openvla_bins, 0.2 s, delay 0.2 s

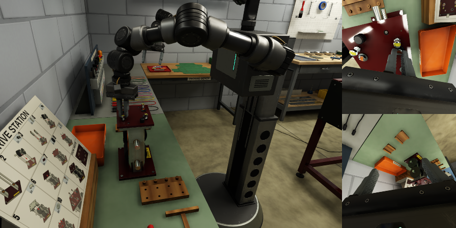R -119 -321 1284, -18 98 -3, 95 17 -26, 100. L -190 -1 837, -4 90 43, -98 -12 15, 12. Camera 1394, 4 -90 -43

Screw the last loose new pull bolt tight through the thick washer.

128 128 128 128 128 128 231 129 128 128 127 153 141 62
